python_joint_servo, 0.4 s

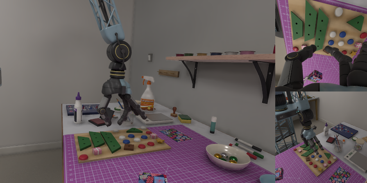R joints 7 33 1 123 -2 24 -7, 588 -55 113, 0 0 -100, 100 5 0, 27, tips 0 -28 176, 30 125 156, 0 23 178, -30 125 156. Torso joints 520. Camera 329 -695 344, 48 86 -15, 88 -48 7
arm.servo_j([0.120, 0.575, 0.022, 2.155, -0.035, 0.415, -0.123])
arm.gripper.move(0.027)
arm.move_thumb(0.000, -0.028, 0.176)
arm.move_index(0.030, 0.125, 0.156)
arm.move_middle(0.000, 0.023, 0.178)
arm.move_ring(-0.030, 0.125, 0.156)
torso.move(0.520)

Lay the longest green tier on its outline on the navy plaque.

arm.servo_j([0.102, 0.619, -0.001, 2.161, 0.002, 0.369, -0.053])
arm.move_thumb(0.000, -0.026, 0.176)
arm.move_middle(0.000, 0.024, 0.178)
